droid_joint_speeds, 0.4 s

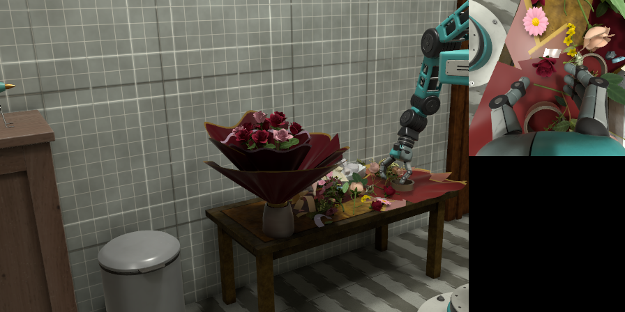R joints 18 108 62 -28 20 -38, 439 7 68, -6 48 -88, 89 42 17, 52, tips 0 -34 121, 19 32 123, 0 32 123, -19 32 123. Camera -714 1235 604, 86 -43 -25, -46 -89 -6

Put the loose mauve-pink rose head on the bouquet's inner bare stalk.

[-0.01, 0.02, -0.02, 0.00, 0.00, 0.01, 0.51, 0.000, 0.000, 0.000, 0.000, 0.000, 0.000, 0.000, 0.000, 0.000, 0.000, 0.000, 0.000]
